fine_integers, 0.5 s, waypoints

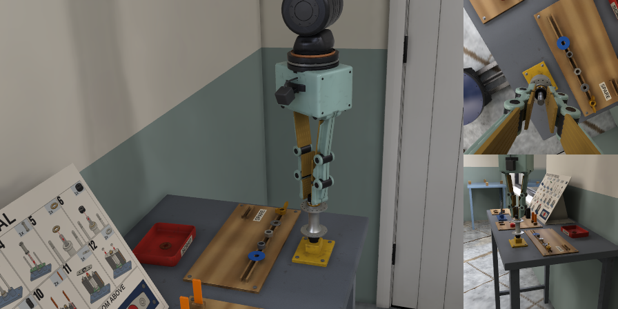R 763 -92 143, 0 0 -100, 81 -59 0, 20. Camera 548 862 612, 34 -86 -37, -94 -35 -6
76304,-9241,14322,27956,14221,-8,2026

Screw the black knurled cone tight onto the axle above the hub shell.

76314,-9240,14317,31344,2119,-14,1153
